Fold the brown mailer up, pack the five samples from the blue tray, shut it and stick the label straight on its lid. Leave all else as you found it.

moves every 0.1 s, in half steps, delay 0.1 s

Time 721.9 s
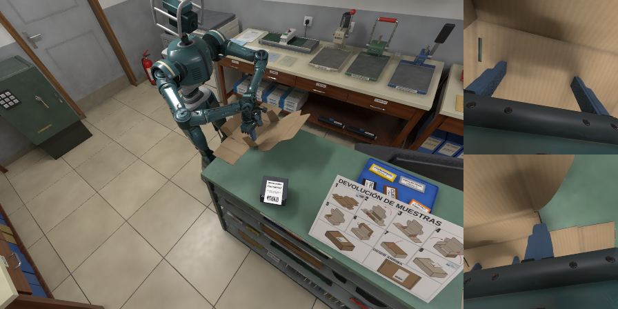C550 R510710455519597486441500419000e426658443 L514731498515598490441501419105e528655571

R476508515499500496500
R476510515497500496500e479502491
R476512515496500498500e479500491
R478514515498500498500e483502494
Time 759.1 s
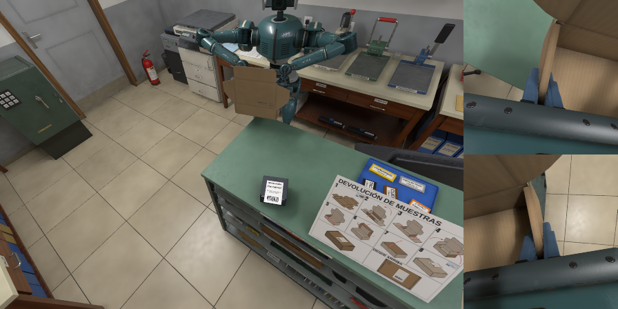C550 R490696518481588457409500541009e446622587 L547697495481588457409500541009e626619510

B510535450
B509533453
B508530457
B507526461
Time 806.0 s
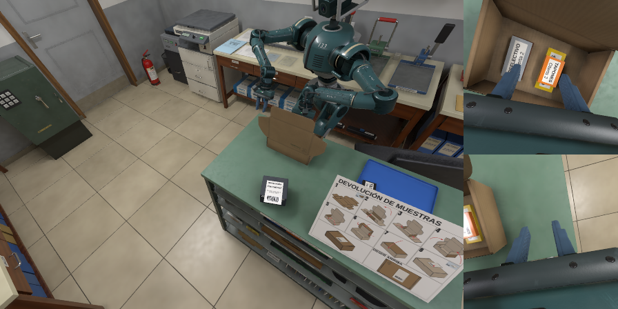C550 R523699501479594472420500560036e523632589 L575704452484593468408497539066e647641431

L566504452506462501500
L566502452506462501504
L568502454504462500500
L568502454504462500504
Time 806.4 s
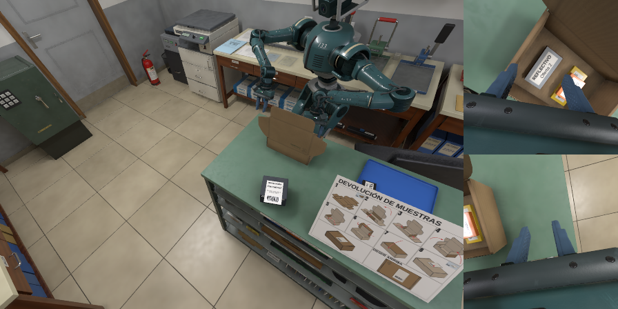C550 R523699501479594472420500560036e523632589 L588704444491595469401495515073e664642435

L566502454506462501500
L566502452506462501504e565510532
L566502452504462500500e560514534
L566502452504462500504
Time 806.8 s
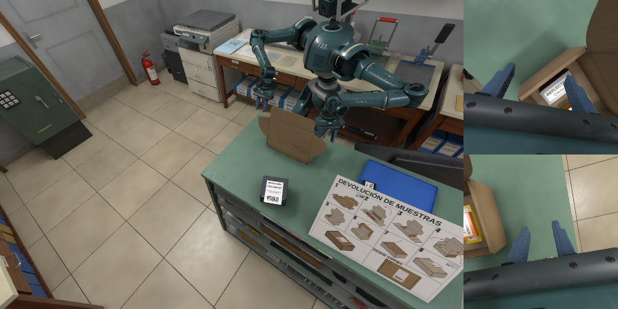C550 R523699501479594472420500560036e523632589 L604705432500596471402495483081e679644442

L563504449506462501500
L559506445506462501503
L550506438504462500500
L545506431504464500500
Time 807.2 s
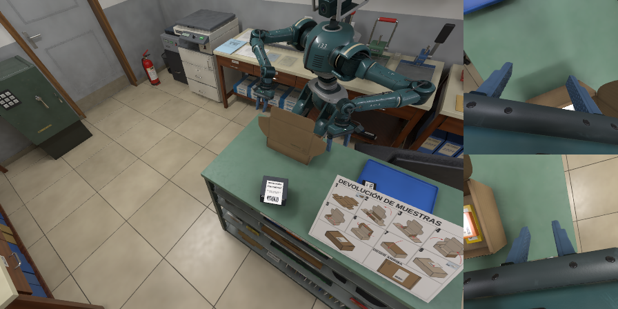C550 R523699501479594472420500560036e523632589 L616705423506597475409495459088e686645447

L541506428506464501500e505508505
L539508428506462501500
L539506428504462500500
L541504428504462500500
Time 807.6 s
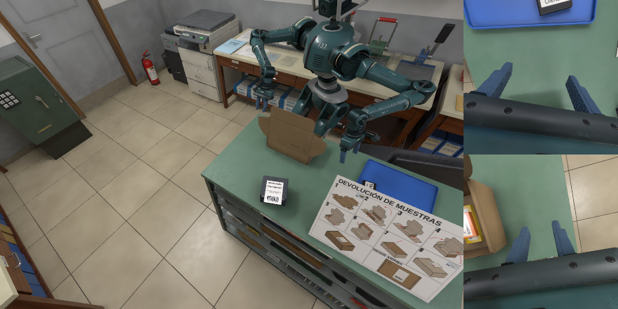C550 R523699501479594472420500560036e523632589 L626707406512598483426497433088e686646447

L543500431504462500500
L545500431504464500500
L545498431504464502500e483502488
L542498437504466502500e481506488
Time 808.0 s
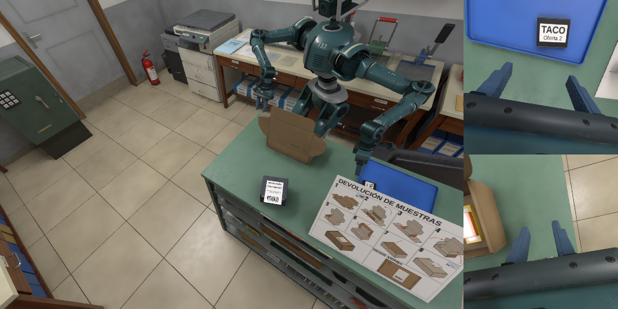C550 R523699501479594472420500560036e523632589 L634707393515598489444499417088e683645445

L527498461502478500500
hold
L500500500
hold
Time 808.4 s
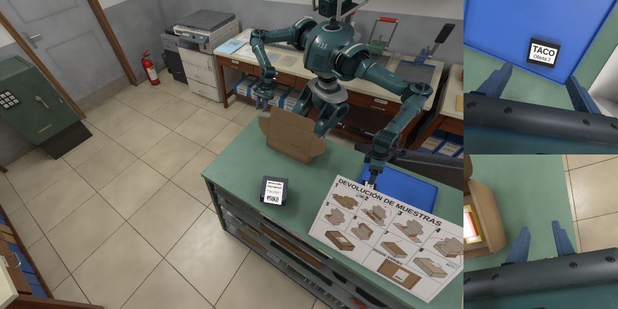C550 R523699501479594472420500560036e523632589 L639707386516598492456500410088e681646444

L502506498500500500503
L513534490
L522566485
L520584486500502500500
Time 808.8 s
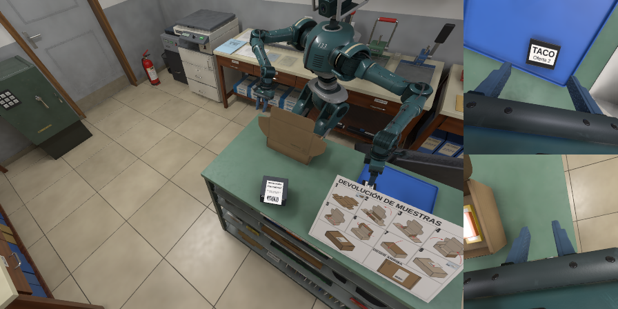C550 R523699501479594472420500560036e523632589 L640712385516598493456500410091e681645443

L511584491
L504566497
L500544498
L500522500
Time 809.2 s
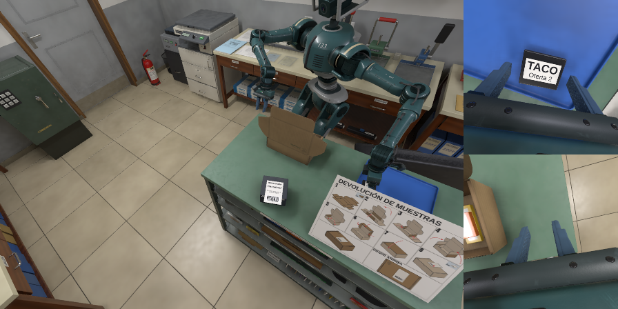C550 R523699501479594472420500560036e523632589 L643728383516598493455501411091e677645441

hold
hold
L500500500498500500497
hold
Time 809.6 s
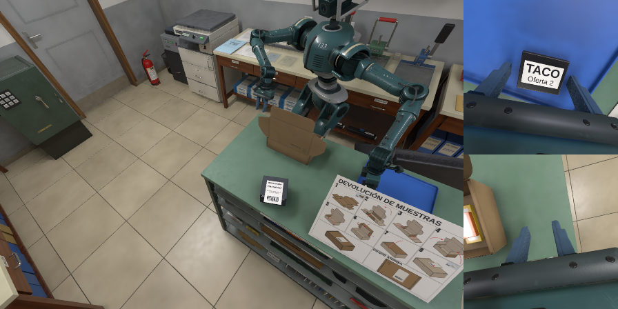C550 R523699501479594472420500560036e523632589 L643730383516598492455500411088e677645441

L500500500500500500497
hold
L500500500500500500497
hold
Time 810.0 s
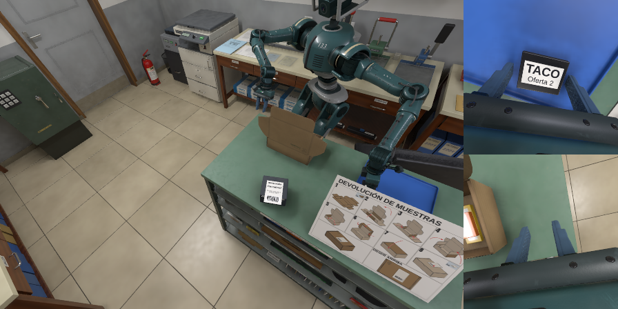C550 R523699501479594472420500560036e523632589 L643730383516598492455500411082e677645441

L500500500500500500497
hold
L500500500500500500497
hold
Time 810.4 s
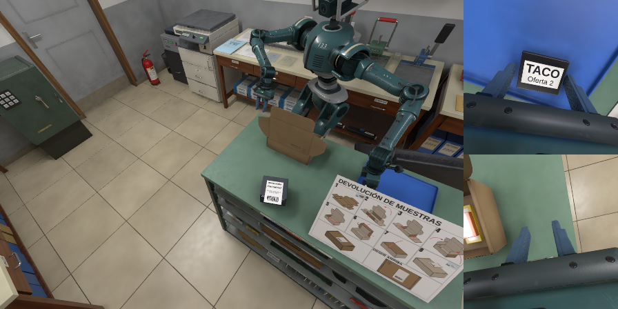C550 R523699501479594472420500560036e523632589 L643730383516598492455500411076e677645441

L500500500500500500497
hold
L500500500500500500497
hold
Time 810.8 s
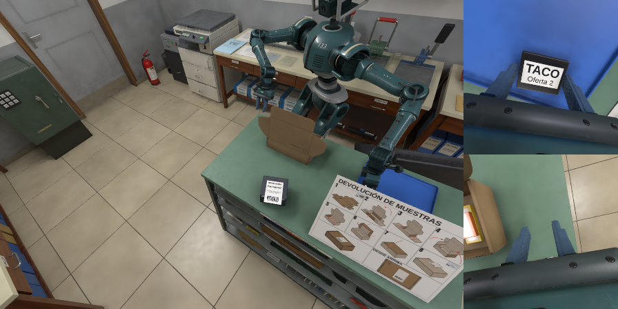C550 R523699501479594472420500560036e523632589 L643730383516598492455500411070e677645441

L500500500500500500497
hold
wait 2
L495462505500504500500
L490426513500512500500e530508518
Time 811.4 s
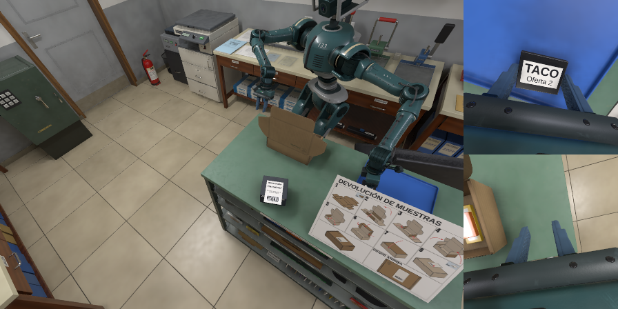C550 R523699501479594473420500560036e523632589 L642727383516598492454500411069e678645442

L483426524500522500500
L476450535500532500500
L470466545500538500500
L466470548500538500500
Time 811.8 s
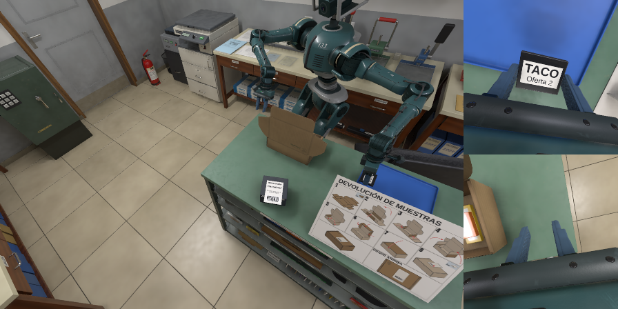C550 R523699501479594473420500560036e523632589 L637715390513598488436499423069e684646446

L466474550500538500500
L466476550500538498500
L466480550500538498500
L466482550500538500500e507508507
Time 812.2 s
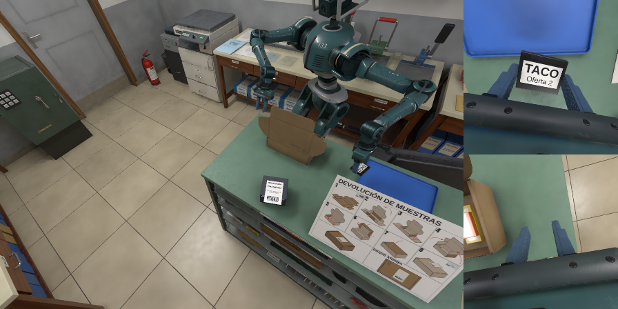C550 R523699501479594472420500560036e523632589 L629709402510598485415500447069e687645448

L465484552500538500500
L467486554500538500500
L467490556502536500500
L467494556502536500500
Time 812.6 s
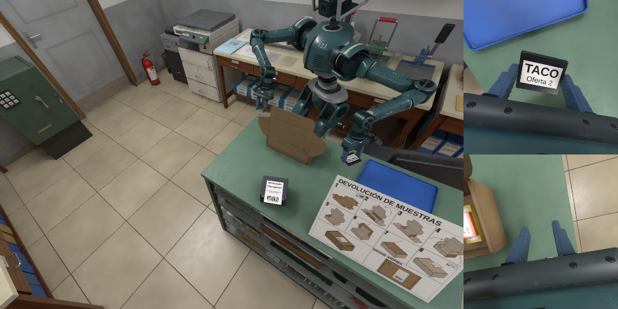C550 R523699501479594472420500560036e523632589 L622706414505598483404500472069e689646449

L465496554500538500500
L463494552500538500500
L459494551500538500500
L456496549500538500500e482502486
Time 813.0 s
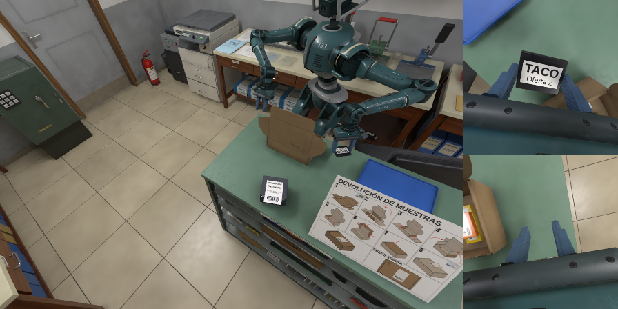C550 R523699501479594472420500560036e523632589 L613705425500598482400500501069e687645448

L454498543500538500500e476506483
L451498540500538500500
L447498538500538500500
L447500538500536500500
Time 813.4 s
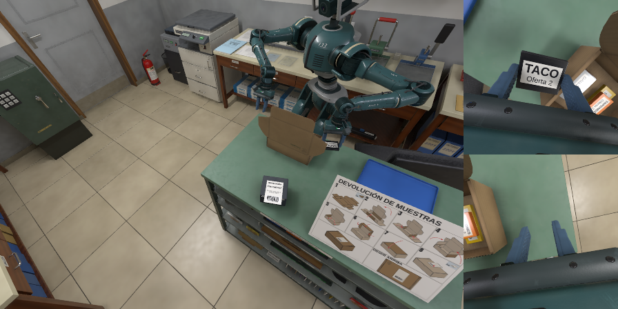C550 R523699501479594472420500560036e523632589 L603705433495598483404501529069e681644444

L445500536500536500500
L447500536500538500500
L447498536502538500500
L445502538502536502500
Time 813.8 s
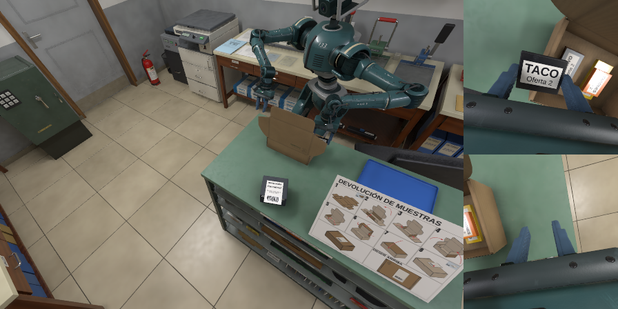C550 R523699501479594472420500560036e523632589 L592705440492599485414500551069e671643438

L434514544500522502500
L430532548500508500500
L450564532
L476590513
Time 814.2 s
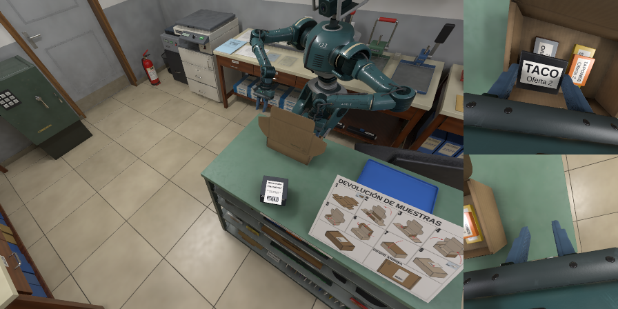C550 R523699501479594472420500560036e523632589 L579715449490599486420500560069e654642433

L496578503
L502550500500500500514
L500522500
hold
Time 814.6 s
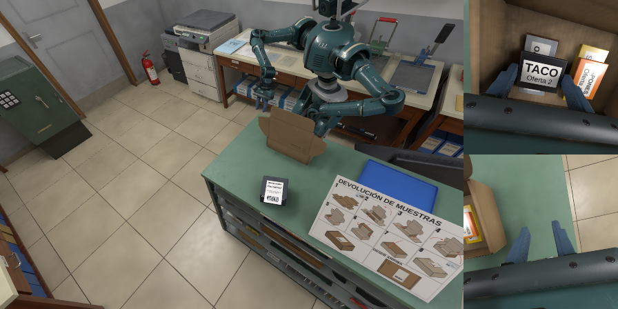C550 R523699501479594472420500560036e523632589 L579724449490599486420500560083e650644432

hold
L502500498
hold
hold
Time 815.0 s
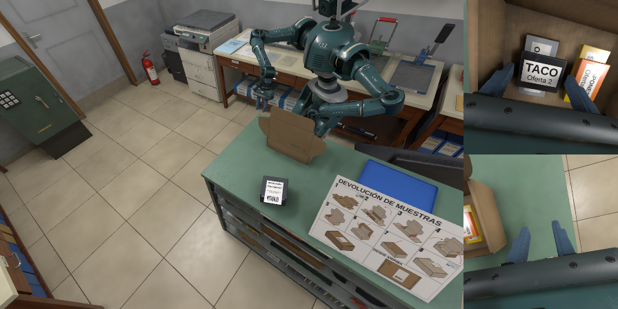C550 R523699501479594472420500560036e523632589 L579724449490599486420500560083e650644432

hold
R514506467498500502500 L500464500
R528514433493500505500 L500426500498500502494
R538516418493500505500 L505412495491500507500
R536516420493500505500 L510420485484500512500
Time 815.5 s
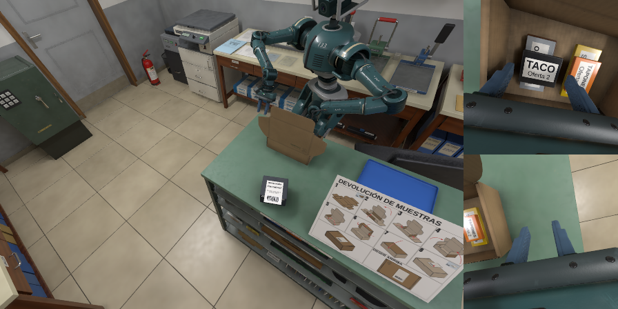C550 R527701492478593470420500560036e527635579 L579714449488598485420500560079e655642433

R536516422491500507500 L523448459480500516494
R536516422491500507500e544514433 L536480434478500517500
R536514420491500507500 L544502423476500517494
R533516425491502505500 L543510425478500515500e584510540
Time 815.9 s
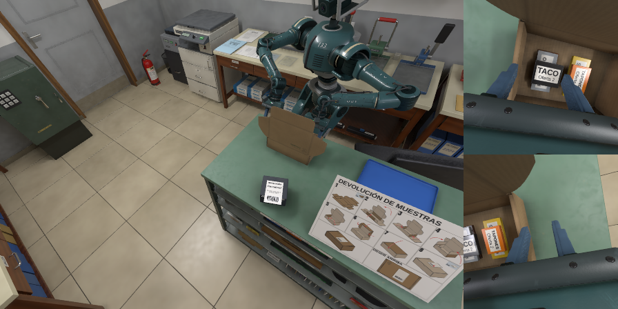C550 R535704475474590465420500560036e537639565 L584706439477593470420499560067e671643438

R521532456 L528526453485500510494e547506526
R506548485498500502500 L508544485
R498556498 L498554500498500500494
R498558500 L498558500
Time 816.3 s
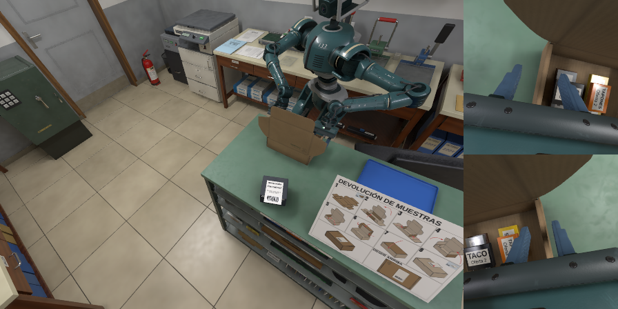C550 R538713467472588463420500560036e542645559 L589714431472588462420500560053e675643440

R500556500 L500556500500500500494
R500552502 L502552502
R500532502 L502532500502500500494
R500510500 L500512500
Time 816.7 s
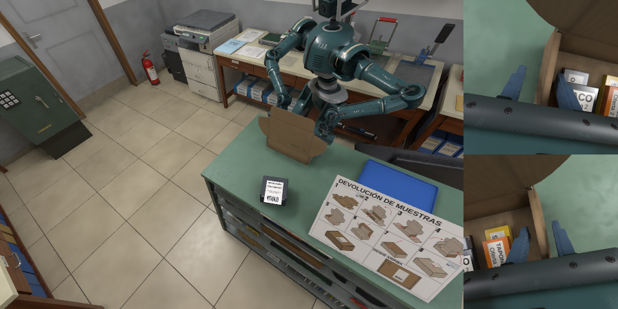C550 R538723467472588463420500560036e544652559 L589724431472588462420500560043e671644438

L500500500500500500495
R502500500500500500494
L500500500500500500494
R500500500500500500494
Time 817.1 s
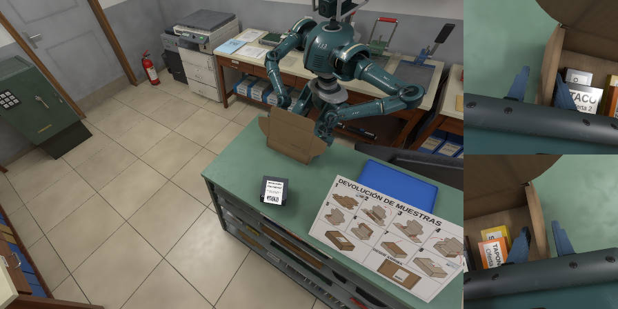C550 R539724467472588462420500560030e544652559 L589724431472588463420500560030e671644438

L500500500500500500494
R500500500500500500494
L500500500500500500494
R500500500500500500494
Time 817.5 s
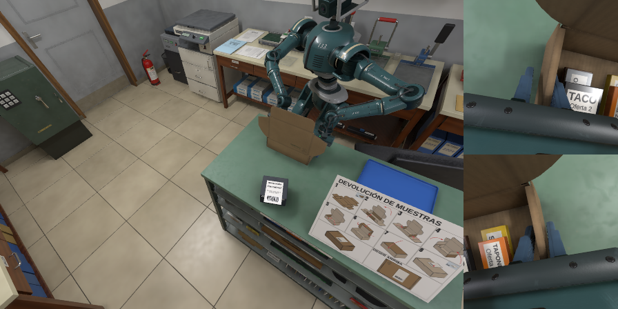C550 R539724467472588462420500560019e544652559 L589724431472588463420500560020e671644438

Re502490496 L500500500500500500494
R500500500500500500496
L502500500500500500496
R496500501502500500497
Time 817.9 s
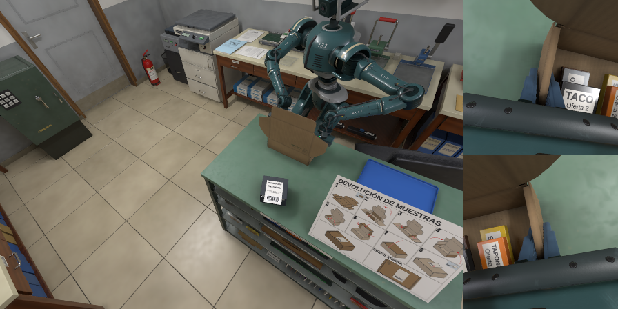C550 R539724467472588462420501560009e544651558 L589724431471588463420500560010e671643438

L502502498500500500497
hold
hold
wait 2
R494464503 L502466498e523504511
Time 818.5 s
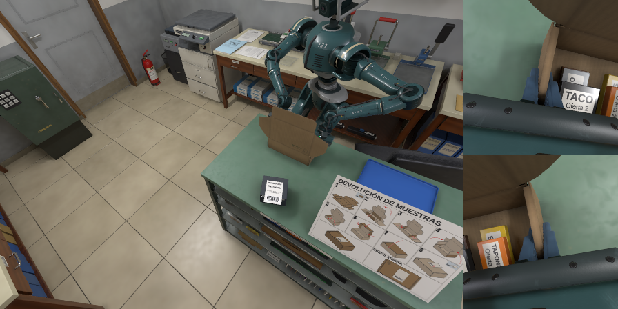C550 R539724466472588462420501560009e544651558 L589724431472588462420500560009e671643438

R494430503 L502430498e538504519
R494410503 L502410498
R494412503 L502410498
R494414503 L502412498
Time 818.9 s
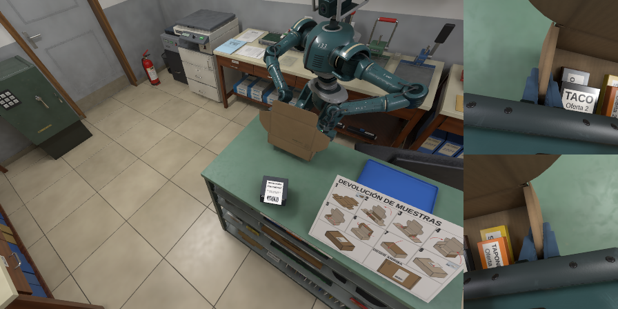C550 R539709467472588463420500560009e542642560 L589710431472588463420500560009e677644441

R494418503 L502418498
R494448503 L502446498
R494480501
hold
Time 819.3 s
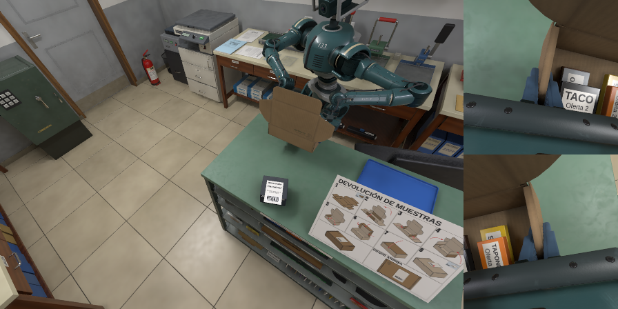C550 R539696467472588463420500560009e541636561 L589697431472589463420500560009e678644442

hold
R488498519500504502500 L489498511500504502500
R481498538500510500500e477484527 L471498525500510502500
R468500561500514500500e464478544 L453498541500514500500
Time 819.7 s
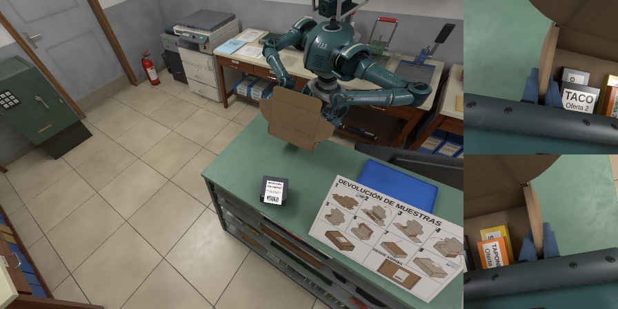C550 R538696469471588463421500561009e538635563 L587697432471588463421500561009e676643440

R461500576500516500500e457482557 L439498553500518500500
R460500584500518500500e456484565 L432498558500520502500
R459498586500520500500e462480564 L432496560500520502500
R462498584500520500500 L434496560500520500500
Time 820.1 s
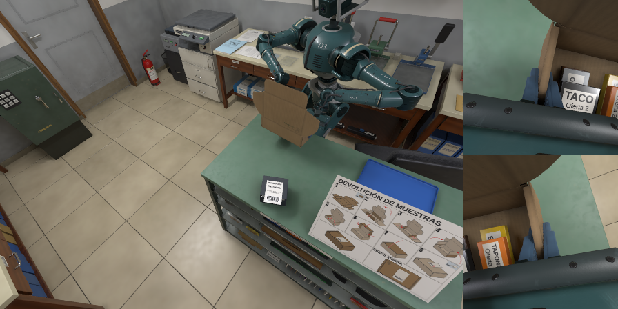C550 R529696487466588467430500572009e529631577 L573697444467588467430501571009e660642434

R462498582500518500500 L432498560502520500500
R462500582500518500500 L432500560502520502500
R464498582500520500500e478486566 L432498562502520502500e412486493
R466498582500520498500e482486564 L432496562500520502500
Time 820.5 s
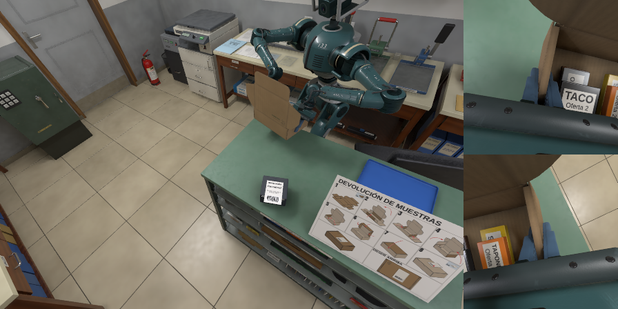C550 R522696502462588471439500579009e523628591 L560697455463588471439501579009e641640431

R466498580500520498500e484492567 L430496562500520502500
R466500580500520498500e488492565 L430498564502522502500
R466498578500520500500 L430498564502520502500
R466498578500518500500 L431496566502520502500
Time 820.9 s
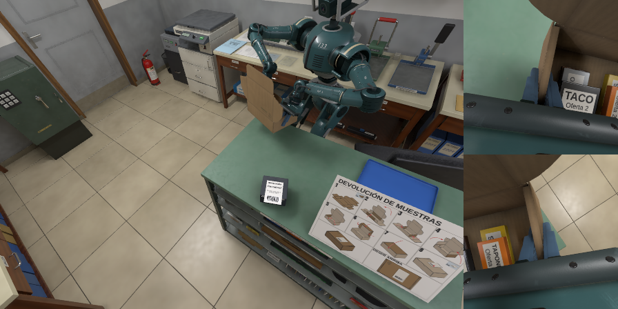C550 R513696522458588478452500588009e520626606 L543697469459588477452501588009e622638433

R469498575500518498500 L434496564502520502500
R474498561500516498500 L443498553502518502500
R483498542500512500500 L459498539502514502500
R492498519 L479496522e479496509
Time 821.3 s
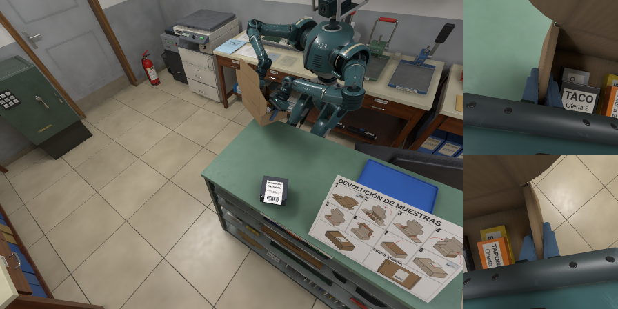C550 R507696535457588482461500592009e520627617 L532697479458589481461501592009e608638437

R498498504 L493496511e494492503
hold
hold
hold
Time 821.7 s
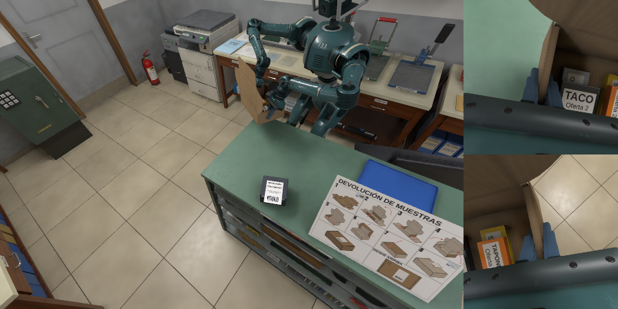C550 R506696537456588482463500593009e520627618 L531697481457589482462501593009e607637438

B501498500
B503495500
B505491500
B508487500
